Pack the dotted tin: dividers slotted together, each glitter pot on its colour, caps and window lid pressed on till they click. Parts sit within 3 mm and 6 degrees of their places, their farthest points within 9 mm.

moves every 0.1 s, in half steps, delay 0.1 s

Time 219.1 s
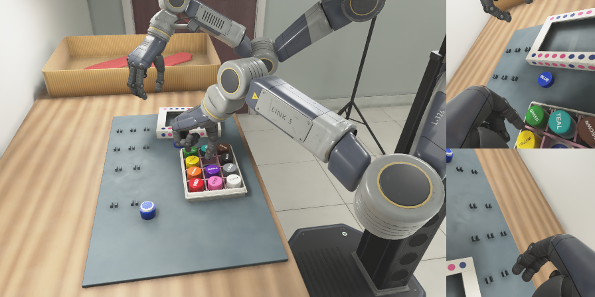C535 R451600459501600500436500424039t515520624i524574625m506574625r490541566l479539560e529588497 L486611408501600500585499448024t515480624i515426626m506457574r490460565l479461559e556575334

R499498502 L456500586502494501500e443484575
L461508577502494501500e454488571
L467514564500494503500
L479520540
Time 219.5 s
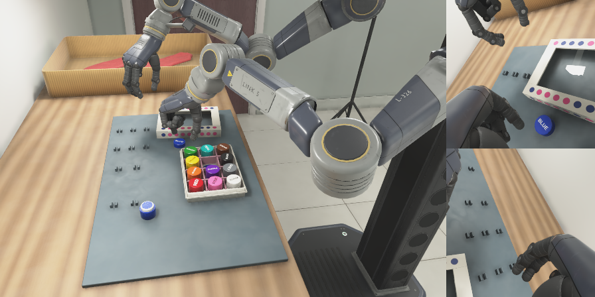C535 R449600460500600501436500423039t515520624i524574625m506574625r490541566l479539560e528586497 L476611427501600500588499452024t515480624i515426626m506457574r490460566l479461560e544571350

R503498500 L493522518
L500516503
hold
L503498500500500500500
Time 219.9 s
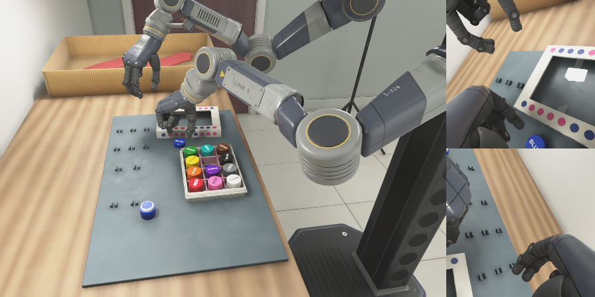C535 R449600460500600501436500423039t515520624i524574625m506574625r490541566l479539560e528586497 L473616433500600500589500454024t515480624i515426626m506457574r490460566l479461560e542572356

L503498500
L501500498
L501510498
L504520498500498500500
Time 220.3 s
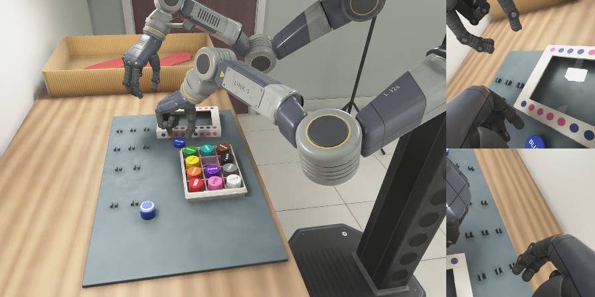C535 R449600460500600501436500423039t515520624i524574625m506574625r490541566l479539560e528586497 L473616433500600500589500454024t515480624i515426626m506457574r490460566l479461560e542572356

L506524500
L503522500t500496500i500505500
L500514500i500506500
L503506500t500496500
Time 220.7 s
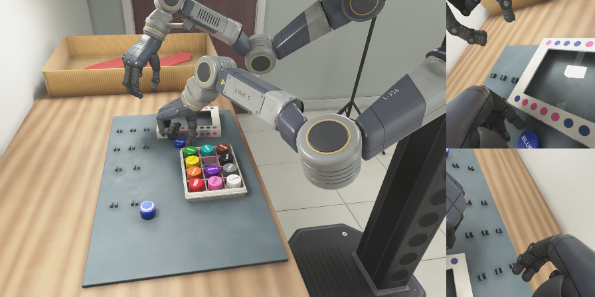C535 R449600460500600501436500423039t515520624i524574625m506574625r490541566l479539560e528586497 L473621433500600500589500454023t515480624i515426626m506457574r490460566l479461560e543575356

Lt500497501i500506500
Lt500497501i500506500
L501498498t500496500i500506500
Li500504499
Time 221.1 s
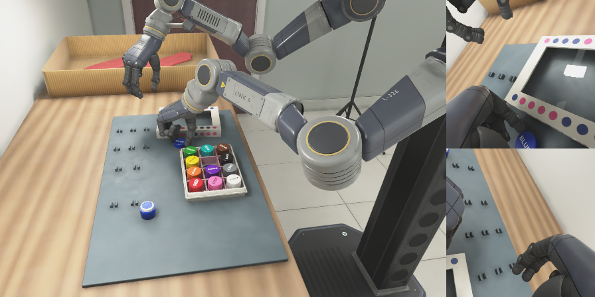C535 R449600460500600501436500423039t515520624i524574625m506574625r490541566l479539560e528586497 L473622433500600500589500454017t515476625i515433626m506457574r490460566l479461560e543575357

Lt500492498i501507498m500500498r500500498l500500498
Lt501488496i502512496m500500497r500500497
Lt501488497l500500497
Lt501486497i502513497m500500497r500500497
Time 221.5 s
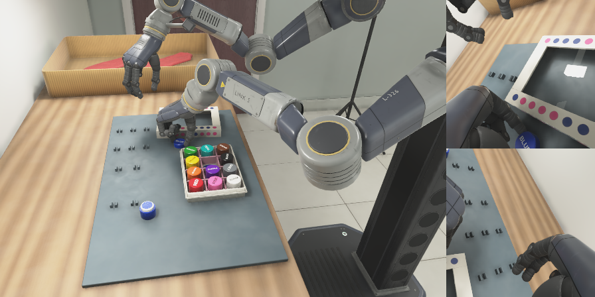C535 R449600460500600501436500423039t515520624i524574625m506574625r490541566l479539560e528586497 L473622433500600500589500454015t515475624i515434625m506456572r490460564l479461558e543575357

Lm500500497r500500497l501500498
Lm500500497l501499498
Lt501487497i501513496m500500497r500500497l501499498
hold
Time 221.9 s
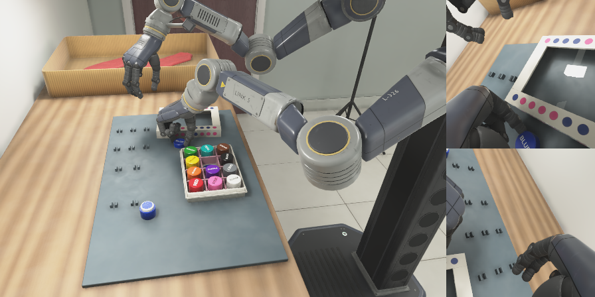C535 R449600460500600501436500423039t515520624i524574625m506574625r490541566l479539560e528586497 L473622433500600500589500454014t515474624i516434626m507456569r491460561l479460555e543575357

L503492497m500500497r500500497l500500498
L501478496
L499460483m500500497r499499498l500500498e496480486
L498448462500502500500e499472470
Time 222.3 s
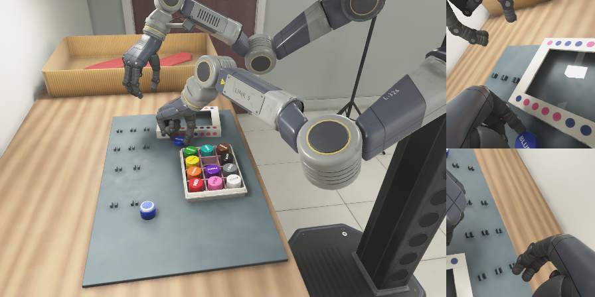C535 R449600460500600501436500423039t515520624i524574625m506574625r490541566l479539560e528586497 L473619432500600500589500454014t515475624i515434626m507456566r491460558l479460553e543574356

L496452436500504500500
L491468414500506500500m500499498r500499499l500499499
L489484402500506500500
L490494397500506500500
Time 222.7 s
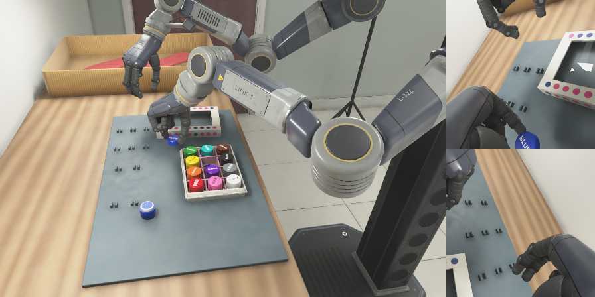C535 R449600460500600500436500423039t515520624i524574625m506574625r490541566l479539560e528586497 L471610417500600500587500451015t515475624i515434626m507456563r490459557l479459552e545571347

L490498397501506498500r500499499l500499499e531500453
L488500399501506498500e530496458
L488500399500506500500
L488500399499506502500
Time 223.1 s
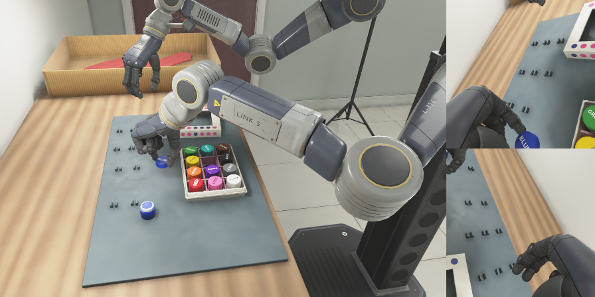C535 R449600460500600501436500423039t515520624i524574625m506574625r490541566l479539560e528586497 L468610395501600500585500448015t515475624i515434626m507455562r490458556l478458551e552571337

L490500403500506500500
L492502413500506500500
L494506432e510496488
L498508456500502500500
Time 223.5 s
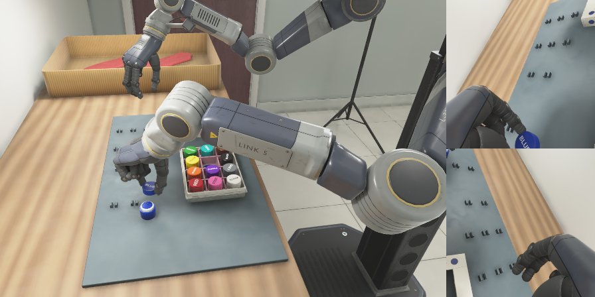C535 R449600460500600501436500423039t515520624i524574625m506574625r490541566l479539560e528586497 L466611374500600501583500444015t515475624i515434626m507455562r490458556l478458551e557572331

L498506477
L501504493
L503500500
hold
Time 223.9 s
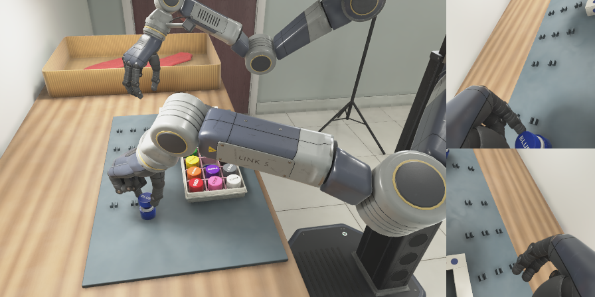C535 R449600460500600501436500423039t515520624i524574625m506574625r490541566l479539560e528586497 L465612370500600501582500443015t515475624i515434626m507455562r490458556l478458551e558572330

hold
L500508503499502502500
L499516504
L500518503500500500500
L502512501t500490498i501510498r500499500
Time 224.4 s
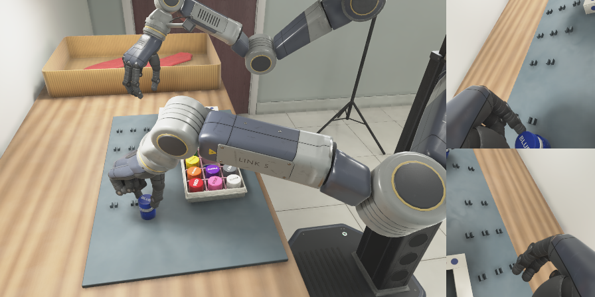C535 R449600460500600501436500423039t515520624i524574625m506574625r490541566l479539560e528586497 L465614370500600500582500443015t515475624i515434626m507455562r490458556l478458551e558573331

L502506501t500497499i500503499r500499500
L502504501t500501500i500499500r500501500
Lt500502500i500498500r500501500
Lt500503500i500497500
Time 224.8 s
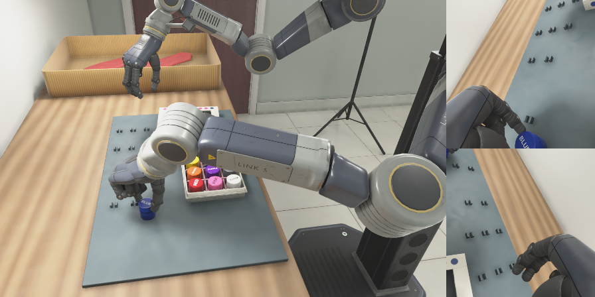C535 R449600460500600501436500423039t515520624i524574625m506574625r490541566l479539560e528586497 L464616370500600500582500443017t515476624i515433626m507455562r490457556l478458551e558574331

Lt500504500i500496500
Lt500505500i500494500m500501505r500501502l500502503
Lt500503500m500501506r500501506
Lm500499507l501502506
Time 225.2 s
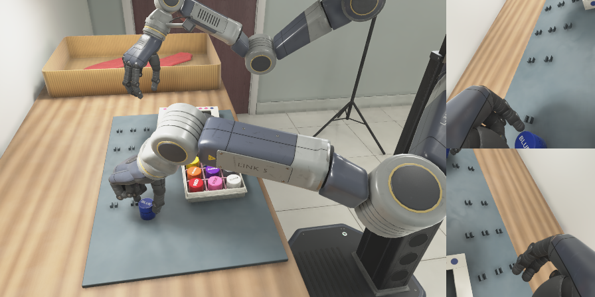C535 R449600460500600501436500423039t515520624i524574625m506574625r490541566l479539560e528586497 L464616370500600500582500443024t515480624i515427626m507456565r490459557l478459552e558574331

L503496500m500500506r500501504l500500504
L503486500m500500506l500500502
L506476500r500500502l500500502
L519474490r500500502
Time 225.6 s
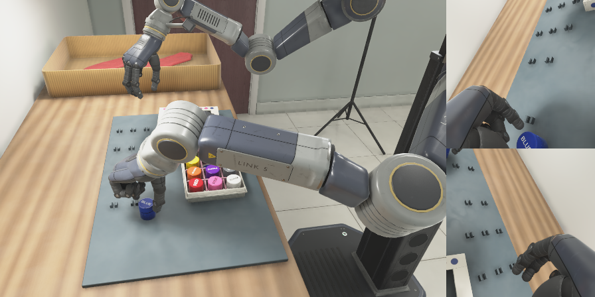C535 R449600460500600501436500423039t515520624i524574625m506574625r490541566l479539560e528586497 L465615370500600500582500443025t515481624i515425626m507456573r491460562l478460556e558573331

L534480479
L531494479499500502500r500500502l500500501
L522506487t500499500r500500502l500500501
L511514493e507502495
